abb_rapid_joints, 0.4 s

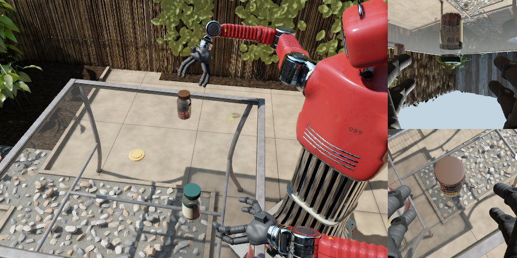R joints 110 139 -91 109 -71 74 -137, 209 -656 875, 56 14 -82, 24 -97 0, 103, tips 18 -60 146, 18 60 146, -18 60 147, -18 -60 147. L joints 96 41 -104 101 -39 22 26, 553 -16 858, 13 -89 -45, 99 14 1, 103, tips 19 60 146, 18 -60 146, -18 -60 146, -18 60 146. Torso joints 307. Camera 978 339 1674, -46 -59 -66, -79 61 1
T_ROB_R: MoveAbsJ [110.1,139.4,-91.2,108.8,-71.2,73.7,-137.0], vmax, fine, tool0;
T_ROB_R: g_MoveTo 103.4;
T_ROB_R: Set_thumb [18.5,-59.8,146.3];
T_ROB_R: Set_index [18.4,59.6,146.4];
T_ROB_R: Set_middle [-18.4,59.7,146.6];
T_ROB_R: Set_ring [-18.4,-59.7,146.6];
T_ROB_L: MoveAbsJ [96.1,41.3,-104.1,101.5,-39.3,22.4,26.2], vmax, fine, tool0;
T_ROB_L: g_MoveTo 103.4;
T_ROB_L: Set_thumb [18.8,59.8,146.4];
T_ROB_L: Set_index [18.4,-59.7,146.4];
T_ROB_L: Set_middle [-18.4,-59.6,146.5];
T_ROB_L: Set_ring [-18.4,59.7,146.3];
Set_torso [306.7];

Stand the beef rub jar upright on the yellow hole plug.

T_ROB_R: MoveAbsJ [110.6,139.4,-93.9,109.6,-72.4,71.3,-136.8], vmax, fine, tool0;
T_ROB_R: g_MoveTo 84.5;
T_ROB_R: Set_thumb [18.5,-47.7,146.3];
T_ROB_R: Set_index [18.4,50.2,146.3];
T_ROB_R: Set_middle [-18.4,50.4,146.5];
T_ROB_R: Set_ring [-18.4,-50.4,146.5];
T_ROB_L: MoveAbsJ [96.1,41.3,-104.1,101.4,-39.3,22.4,26.2], vmax, fine, tool0;
T_ROB_L: g_MoveTo 103.9;
T_ROB_L: Set_thumb [18.8,60.6,146.3];
T_ROB_L: Set_index [18.4,-60.5,146.3];
T_ROB_L: Set_middle [-18.4,-59.9,146.4];
T_ROB_L: Set_ring [-18.4,59.7,146.1];
